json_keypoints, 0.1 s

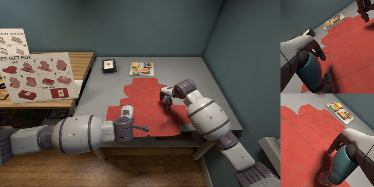R 637 -164 55, -8 1 -100, 95 31 -8, 47, tips 22 12 153, 22 104 155, 8 55 93. L 515 65 59, 22 3 -98, -97 -10 -22, 26, tips 24 -26 133, 25 -91 135, 9 -54 93. Base. Head 0 48. Camera 104 0 747, 67 0 -74, 0 -100 0
{"right": {"points": [646.5, -164.8, 175.0, 604.8, -174.1, 58.0, 668.4, -153.7, 52.9], "thumb": [21.8, 12.0, 152.9], "index": [21.5, 104.0, 154.6], "middle": [8.4, 54.7, 92.7]}, "left": {"points": [489.5, 61.8, 175.7, 492.7, 62.6, 53.6, 537.8, 67.2, 63.6], "thumb": [24.0, -25.7, 133.0], "index": [24.6, -90.7, 135.0], "middle": [8.6, -54.3, 92.8]}, "base": [0.0, 0.0, 0.000], "head": [-0.001, 0.839]}

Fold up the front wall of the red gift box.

{"right": {"points": [642.7, -154.2, 174.1, 604.1, -169.7, 56.6, 663.4, -138.3, 52.2], "thumb": [21.6, 11.8, 152.9], "middle": [8.4, 54.7, 92.8]}, "left": {"points": [462.7, 40.1, 168.0, 474.1, 42.2, 46.2, 518.8, 48.3, 59.6], "thumb": [23.9, -26.0, 132.8], "index": [24.4, -90.1, 134.6], "middle": [8.6, -54.3, 93.2]}}
